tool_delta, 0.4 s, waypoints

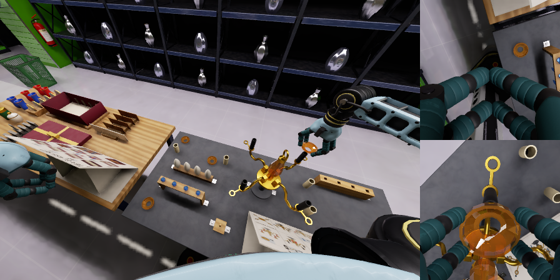R 401 453 343, -2 100 -1, 50 0 -87, 43, tips 19 -29 131, 19 30 131, -19 28 131, -19 -28 131. L -415 337 143, 0 100 0, 62 0 79, 0, tips 19 6 130, 19 -7 131, -19 -4 130, -19 9 130. Base. Head -10 50. Camera 737, 0 77 64, 100 0 0

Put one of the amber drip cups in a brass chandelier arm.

R509500543500501500485t500509498i500486497m500487497r500512497 L500500500t500498499i500503498m500504498r500496499 B500500500
